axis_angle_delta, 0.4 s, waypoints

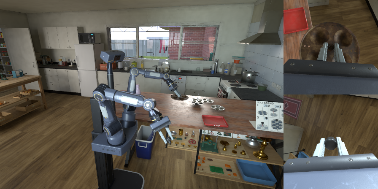R 497 -403 359, 55 -26 -80, -79 -46 -40, 30. L 537 322 366, 65 -20 -73, -29 -96 0, 17. Base. Camera 534 -1147 894, -23 91 -34, 97 25 0

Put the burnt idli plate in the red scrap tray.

right position: 0.1 0.0 -0.1; rotation: 0.90 0.43 -0.03 0.1; gripper: 0.0
left position: 0.1 0.0 0.0; gripper: 0.0
base: 11.2 0.7 4.1
